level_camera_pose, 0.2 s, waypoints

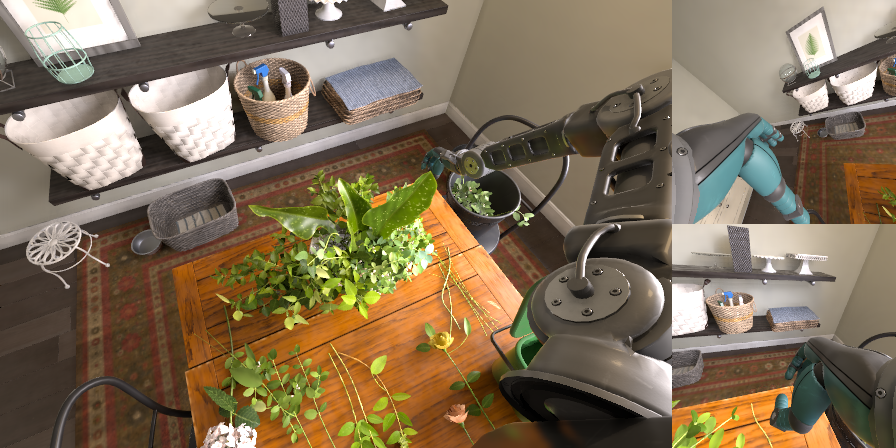R 261 726 651, -46 89 1, 11 5 99, 13, tips 18 27 107, 18 67 108, 6 43 74, -10 40 66. L -390 226 203, 0 100 0, 83 0 -55, 96, tips 15 12 123, 21 -106 124, 4 -106 125, -13 -107 122. Base. Camera 890, 0 84 54, 100 0 0
R565682413454589501511505599013t500500500i500500500m500500500r500500500 L402557301500600500583500445096t500500500i500500500m500500500r500500500 B500500500

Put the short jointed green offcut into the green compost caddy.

R572685412456589504513502599013
